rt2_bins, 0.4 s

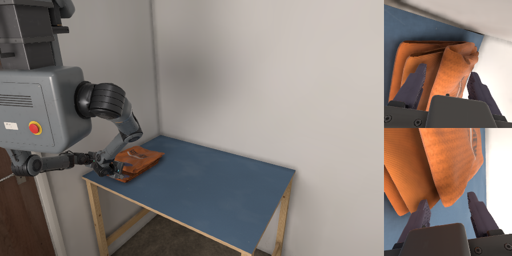R 527 -18 77, 82 -29 -49, 46 -17 87, 60. L 606 199 80, 85 -19 -49, 48 -10 87, 66. Base. Camera -723 -718 892, 91 21 -37, 22 -97 -1

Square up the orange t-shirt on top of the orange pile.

0 134 127 130 135 146 129 90 137 126 130 133 147 130 67 128 128 128
